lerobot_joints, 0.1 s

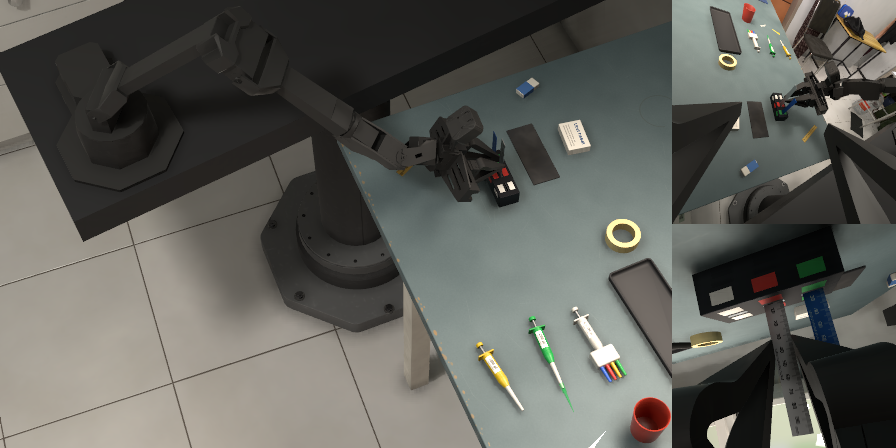R joints 49 48 84 -68 -28 52, 419 71 69, 18 87 -46, -98 22 2, 14. L joints 28 -51 152 38 24 154, 274 297 289, 61 -62 -49, -57 -78 27, 66. Camera 1294 -618 1630, -49 21 -85, 47 88 -5
{"right_j1.pos": 48.6, "right_j2.pos": 48.3, "right_j3.pos": 84.0, "right_j4.pos": -67.6, "right_j5.pos": -28.2, "right_j6.pos": 51.7, "right_grip.pos": 21, "left_j1.pos": 28.0, "left_j2.pos": -50.6, "left_j3.pos": 151.6, "left_j4.pos": 38.3, "left_j5.pos": 24.5, "left_j6.pos": 153.8, "left_grip.pos": 100}

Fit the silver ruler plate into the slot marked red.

{"right_j1.pos": 48.6, "right_j2.pos": 49.0, "right_j3.pos": 83.5, "right_j4.pos": -68.1, "right_j5.pos": -28.2, "right_j6.pos": 51.6, "right_grip.pos": 6, "left_j1.pos": 28.0, "left_j2.pos": -50.6, "left_j3.pos": 151.6, "left_j4.pos": 38.3, "left_j5.pos": 24.5, "left_j6.pos": 153.8, "left_grip.pos": 100}
